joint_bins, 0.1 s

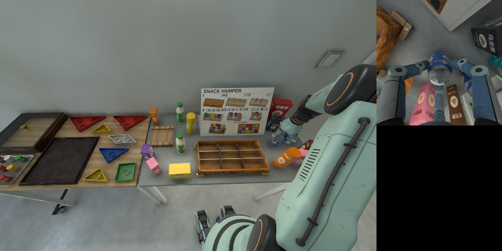R joints 44 36 91 8 46 35, 373 -380 874, -1 0 -100, 10 -100 0, 46, tips 0 -31 146, 28 16 146, -26 15 146. Torso joints 248. Base. Camera 49 199 1490, 62 -9 -78, -14 -99 0

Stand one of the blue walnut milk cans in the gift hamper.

128 123 131 128 130 128 57 128 128 128 128 127 128 128 128 128 128 128 128 128
